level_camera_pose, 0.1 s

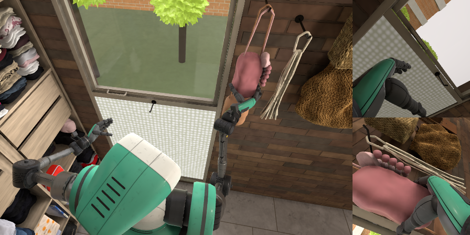R 295 612 733, 1 -21 98, 100 3 -1, 96, tips 15 -12 123, 21 103 124, 4 104 125, -12 104 121, -28 102 104. L -394 998 819, 98 0 21, 21 0 -98, 96, tips 15 12 123, 21 -106 124, 4 -106 125, -13 -107 122, -28 -104 102. Camera 2003, 0 74 67, 100 0 0
R574653433501479598600503499096t500500500i500500500m500500500r500500500l500500500 L402749455598500521521500402096t500500500i500500500m500500500r500500500l500500500

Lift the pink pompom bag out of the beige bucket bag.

R574653433501479598600503499094t500504501i500506497m500489500r500489500l500496503
